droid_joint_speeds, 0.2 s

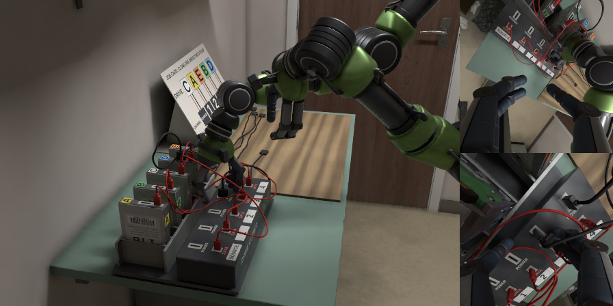R joints -31 37 46 10 -53 158, 619 113 93, -7 -13 -99, -65 -75 14, 62, tips 0 -46 145, 12 34 147, -12 33 147. L joints 21 -1 133 59 -98 130, 470 222 322, 26 -27 -93, 52 -77 37, 31, tips 0 25 145, 12 -23 147, -12 -23 146. Torso joints 785. Base. Camera 304 1122 690, 25 -87 -43, -96 -27 -2

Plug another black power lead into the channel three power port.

[0.00, -0.08, 0.36, -0.03, -0.28, 0.06, 0.54, 0.000, 0.030, 0.004, 0.000, 0.000, 0.000, 0.000, 0.000, 0.000, 0.00, -0.01, 0.02, 0.00, 0.00, 0.00, 0.75, 0.000, 0.000, 0.000, 0.000, 0.000, 0.000, 0.000, 0.000, 0.000, 0.001, 0.000, 0.000, 0.00]
